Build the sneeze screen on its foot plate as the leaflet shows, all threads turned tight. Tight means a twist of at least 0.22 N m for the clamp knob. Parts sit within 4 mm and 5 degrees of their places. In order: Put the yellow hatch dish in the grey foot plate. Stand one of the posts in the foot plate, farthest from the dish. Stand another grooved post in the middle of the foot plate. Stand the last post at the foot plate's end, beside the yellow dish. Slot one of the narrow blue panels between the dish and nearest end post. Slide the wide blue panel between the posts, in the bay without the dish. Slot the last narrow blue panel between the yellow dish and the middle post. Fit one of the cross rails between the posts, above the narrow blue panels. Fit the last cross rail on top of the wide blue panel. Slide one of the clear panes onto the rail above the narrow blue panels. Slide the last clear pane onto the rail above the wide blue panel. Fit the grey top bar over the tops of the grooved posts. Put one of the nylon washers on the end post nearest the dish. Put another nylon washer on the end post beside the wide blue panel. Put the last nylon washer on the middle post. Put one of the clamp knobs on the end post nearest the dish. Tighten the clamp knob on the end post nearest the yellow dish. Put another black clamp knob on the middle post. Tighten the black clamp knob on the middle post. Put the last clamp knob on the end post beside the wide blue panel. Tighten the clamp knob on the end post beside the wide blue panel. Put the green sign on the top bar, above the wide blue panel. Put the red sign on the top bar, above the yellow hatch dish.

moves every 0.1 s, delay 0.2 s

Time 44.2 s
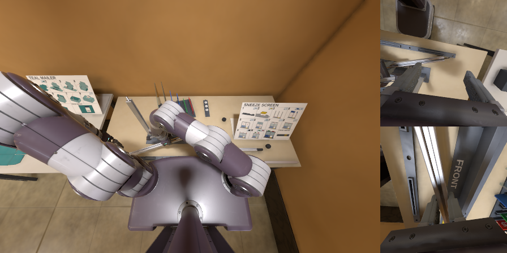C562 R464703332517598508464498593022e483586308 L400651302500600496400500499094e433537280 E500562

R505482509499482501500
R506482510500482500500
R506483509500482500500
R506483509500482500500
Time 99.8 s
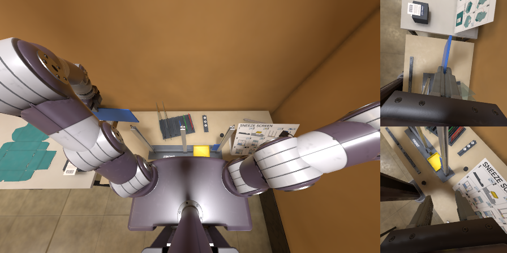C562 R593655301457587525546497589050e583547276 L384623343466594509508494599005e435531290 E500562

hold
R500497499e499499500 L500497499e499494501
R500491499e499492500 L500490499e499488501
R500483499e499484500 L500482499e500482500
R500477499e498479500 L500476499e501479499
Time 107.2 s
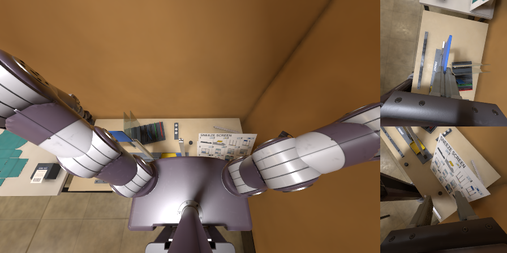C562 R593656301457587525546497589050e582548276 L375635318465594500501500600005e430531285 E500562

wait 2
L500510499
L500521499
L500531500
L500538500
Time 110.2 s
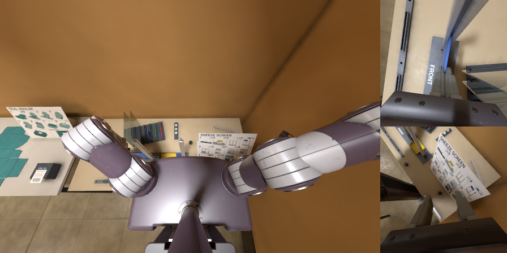C562 R593656301457587525546497589050e582547276 L375728318465594501501499600005e408607306 E500562

L501501499500500499523
hold
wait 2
L500495499
L500486499
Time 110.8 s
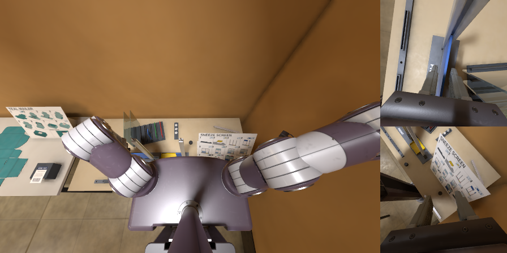C562 R593655301457587525546497589050e583547276 L376728318465594501501499600028e408607306 E500562

L500477500
L501472501501498500500
L505473504502495499506
L508478508504491498500
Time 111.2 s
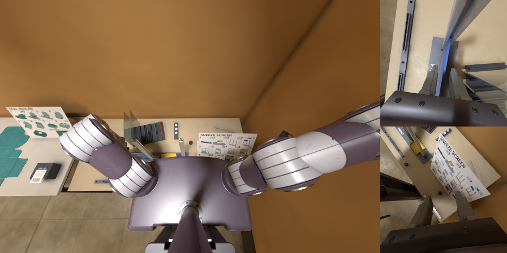C562 R593655301457587525546497589050e583547276 L376724318465594501501499600028e408601305 E500562

L511484512505488497500
L513489515506485496500
L514491517507484495500
L514491516508484495500
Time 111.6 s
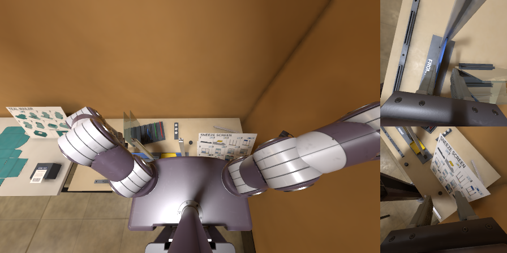C562 R593655301457587525546497589050e582547276 L379713321467595502488494599034e411592307 E500562

L514491516508483495500
L515491516507483495500
L514491516507484495500
L514492517507484495500
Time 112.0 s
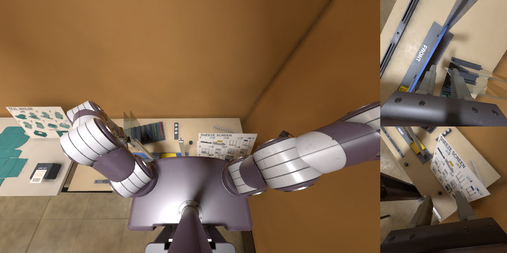C562 R593655301457587525546497589050e583547276 L385709328473596506463484592034e414588309 E500562

L514493518508484496500
L514495518507484496500
L514497519507484495500
L514499518507484494500
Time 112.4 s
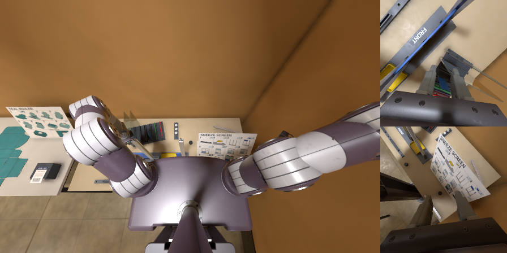C562 R593655301457587525546497589050e583547276 L392706336478597510441478578034e418584311 E500562

L513501519507484495500
L512503519507484495500
L511505518507484494500
L510507518507483494500
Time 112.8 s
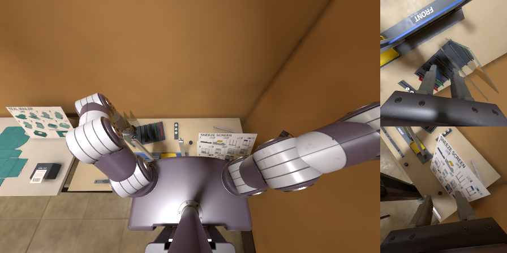C562 R593655301457587525546497589050e582547276 L398705345482597516422476558034e421585314 E500562

L508508519506483495500
L507508519506484495500
L506509519507484494500
L507509518507484494500
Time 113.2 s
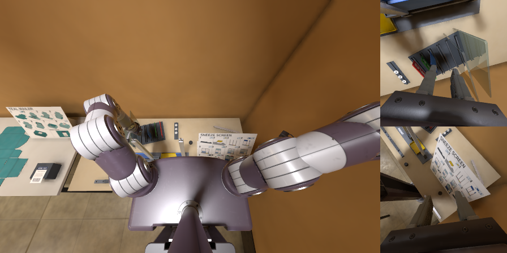C562 R593655301457587525546497589050e582547276 L402708353486597521408479534034e423589318 E500562

L508509515506484494500
L508509511505484493500
L509509507505484493500
L511509504506484493500
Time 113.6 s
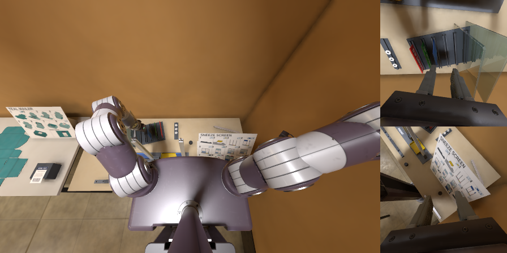C562 R593655301457587525546497589050e582547276 L406713361488596527401486508034e425594320 E500562

L510507502505486494500
L508505500504489495500
L505503500503493497500
L502501500
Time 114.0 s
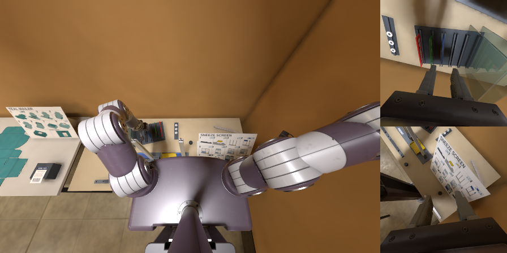C562 R593655301457587525546497589050e582547276 L410717364491595531401496486034e427599319 E500562

hold
hold
L499506500500500500500
L498514501
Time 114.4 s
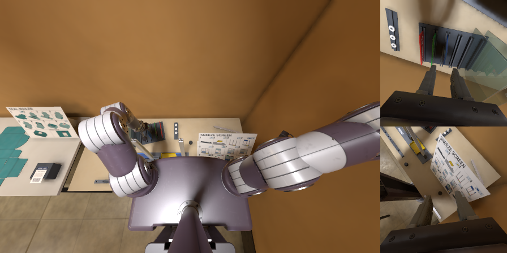C562 R593655301457587525546497589050e582547276 L412718364492594533403500477034e428601318 E500562

L497521502
L497525503
L498527504
L498527504
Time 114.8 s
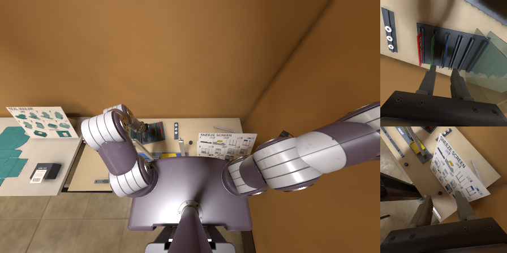C562 R593655301457587525546497589050e582547276 L411724365492594533403500477034e427606320 E500562

L498523503
L499518502
L499513501
L500507501
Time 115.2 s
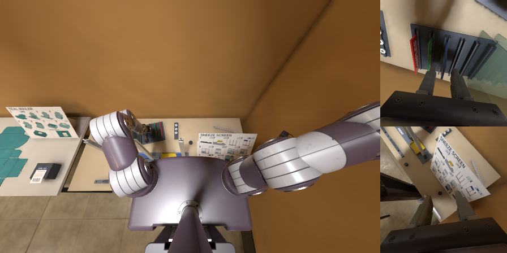C562 R593655301457587525546497589050e582547276 L410736367492594533403500477034e426618321 E500562

L500503500
hold
hold
L500499499500500500466
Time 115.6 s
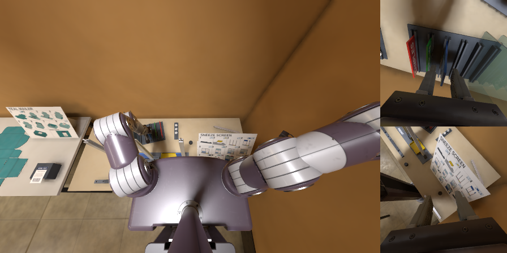C562 R593655301457587525546497589050e582547276 L410740367492594533403500477034e426622322 E500562

hold
hold
hold
hold
